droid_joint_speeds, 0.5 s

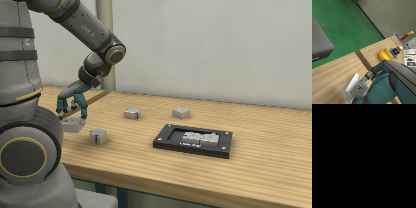R joints 57 -7 54 128 44 73 -124, 320 99 69, 0 0 -100, -18 98 0, 25, tips 13 13 105, 12 64 105, 5 37 53. Torso joints 476. Base. Camera -273 -325 341, 90 29 -31, 31 -95 0

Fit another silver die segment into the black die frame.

[0.30, -0.08, -0.40, 0.07, 0.16, -0.31, 0.50, 0.88, 0.000, 0.000, 0.000, 0.000, 0.000, 0.000, 0.000, 0.000, 0.000, 0.000, 0.000, 0.000, 0.000]
